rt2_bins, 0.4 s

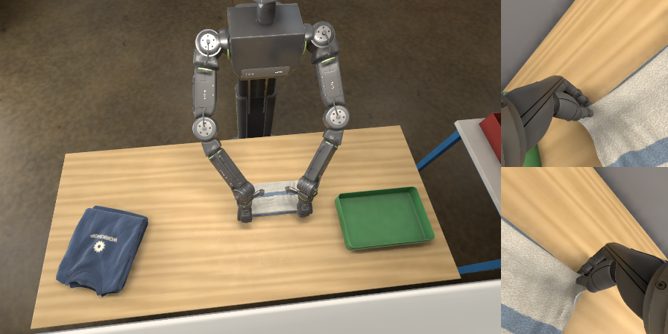R 585 -118 32, -30 0 -95, 95 -2 -30, 0, tips 12 32 104, 16 45 106, 3 45 106, -11 43 103, -25 44 93. L 584 121 33, -30 1 -95, -95 1 30, 1, tips 13 -34 105, 18 -46 106, 5 -48 107, -11 -42 103, -25 -44 93. Base. Camera 967 -158 1320, -44 6 -90, 10 99 1

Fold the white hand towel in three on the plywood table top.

0 129 128 131 128 121 128 87 127 98 133 129 152 129 128 147 128 129 140 127 130 142 127 128 128 131 128 122 128 88 126 162 134 128 105 129 128 110 128 129 115 127 130 113 127 128 128 128
